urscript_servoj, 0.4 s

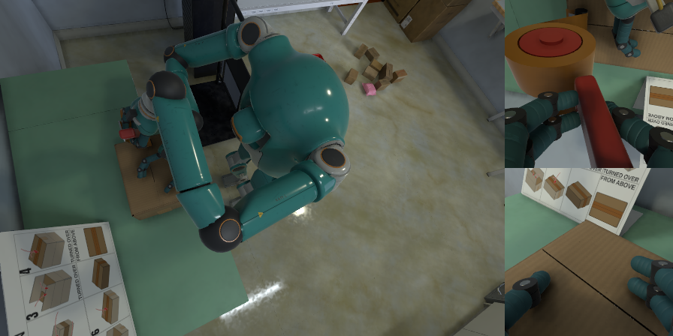R joints 56 38 -60 125 8 -65 142, 476 37 122, 71 51 -48, 62 -78 10, 76, tips 0 -47 145, 12 48 146, -12 46 146. L joints 105 35 -57 103 74 -94 -2, 480 -52 309, 45 -19 -87, 4 98 -19, 16, tips 0 19 146, 12 -16 144, -12 -14 145. Torso joints 467. Base. Camera 416 304 931, -31 -23 -92, -90 39 21
servoj([0.9818, 0.6670, -1.0499, 2.1739, 0.1464, -1.1288, 2.4764]) # right
rq_move(100) # right
set_thumb([0.000, -0.047, 0.145]) # right
set_index([0.012, 0.048, 0.146]) # right
set_middle([-0.012, 0.046, 0.146]) # right
servoj([1.8334, 0.6120, -1.0015, 1.7972, 1.2907, -1.6369, -0.0307]) # left
rq_move(222) # left
set_thumb([0.000, 0.019, 0.146]) # left
set_index([0.012, -0.016, 0.144]) # left
set_middle([-0.012, -0.014, 0.145]) # left
set_torso([0.467])
set_base([0.000, 0.000, 0.0000])

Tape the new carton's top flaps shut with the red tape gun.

servoj([0.9980, 0.8005, -1.0497, 2.3017, 0.2923, -1.0351, 2.4090]) # right
rq_move(96) # right
set_thumb([0.000, -0.049, 0.146]) # right
set_middle([-0.012, 0.046, 0.147]) # right
servoj([1.7992, 0.6795, -0.9815, 1.8574, 1.3010, -1.6313, -0.0423]) # left
rq_move(252) # left
set_thumb([0.000, -0.011, 0.131]) # left
set_index([0.012, 0.004, 0.136]) # left
set_middle([-0.012, 0.003, 0.138]) # left
set_base([0.000, 0.000, -0.0001])
